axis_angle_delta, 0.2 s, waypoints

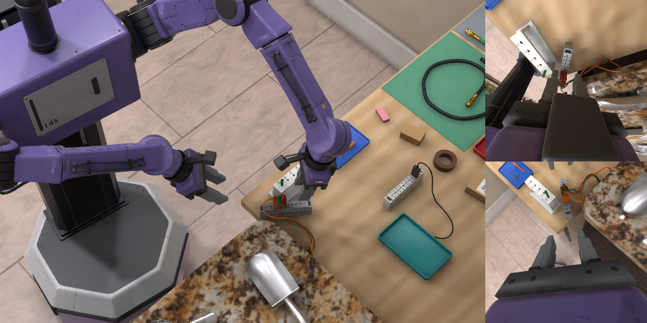R 441 185 125, 30 55 -78, 88 -47 1, 43. L 541 346 112, -10 -18 -98, 89 -46 0, 30. Camera 1248 -275 1701, -45 29 -84, 56 83 -1

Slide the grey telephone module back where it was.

right position: -2.1 -2.8 1.7; rotation: -0.69 0.68 0.25 0.4
left position: 0.1 0.1 -1.7; rotation: 0.88 -0.48 0.00 11.9; gripper: 3.3
